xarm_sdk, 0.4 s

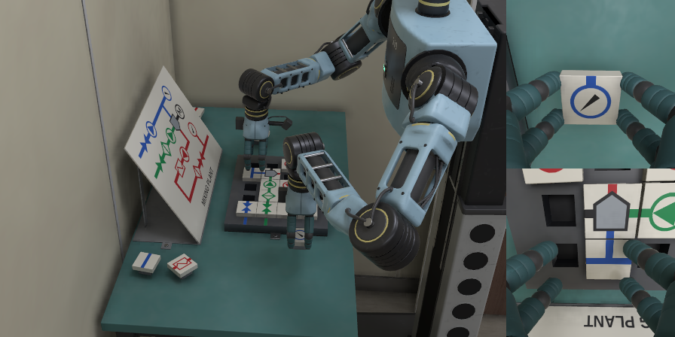R 411 -183 851, 1 -3 -100, 7 100 -3, 52, tips 18 -34 130, 19 34 131, -19 34 131, -19 -34 131. L 309 154 871, 0 0 -100, 6 100 0, 43, tips 19 30 130, 19 -29 131, -19 -30 131, -19 29 131. Base. Camera 384 1282 1808, 2 -83 -56, -100 -2 -1
right.set_servo_cartesian([411.4, -182.9, 851.2, -178.2, 0.6, 176.0])
right.set_gripper_position(394)
right.move_thumb(18.3, -34.0, 130.4)
right.move_index(18.6, 34.0, 130.8)
right.move_middle(-18.6, 33.9, 130.7)
right.move_ring(-18.6, -34.1, 130.9)
left.set_servo_cartesian([309.4, 154.1, 871.2, -180.0, -0.2, 176.4])
left.set_gripper_position(325)
left.move_thumb(18.6, 29.6, 130.4)
left.move_index(18.6, -29.3, 130.8)
left.move_middle(-18.6, -29.5, 130.7)
left.move_ring(-18.6, 29.4, 130.8)
base.move(0.0, 0.0, 0.0)

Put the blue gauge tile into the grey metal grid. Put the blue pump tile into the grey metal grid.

right.set_servo_cartesian([386.7, -228.8, 858.3, -179.2, 0.1, 176.0])
right.set_gripper_position(403)
right.move_thumb(18.2, -34.1, 130.5)
right.move_index(18.6, 34.2, 130.9)
right.move_middle(-18.6, 34.1, 130.8)
right.move_ring(-18.6, -34.2, 130.9)
left.set_servo_cartesian([325.1, 31.9, 873.0, -180.0, 0.0, 135.9])
left.set_gripper_position(211)
left.move_thumb(18.6, 14.5, 126.8)
left.move_index(18.6, -5.5, 123.9)
left.move_middle(-18.6, -5.8, 123.2)
left.move_ring(-18.6, 5.1, 123.8)
base.move(-0.1, -0.1, 0.0)
